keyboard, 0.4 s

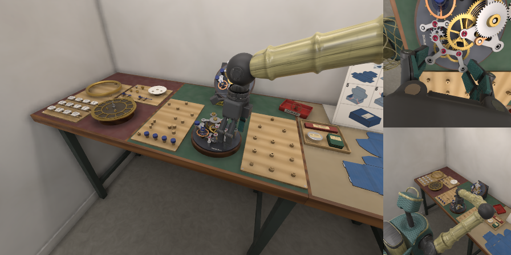R 142 393 471, 1 100 0, 61 0 79, 85. Base. Camera 453, 0 61 79, 100 0 0

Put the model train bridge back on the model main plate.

> z12
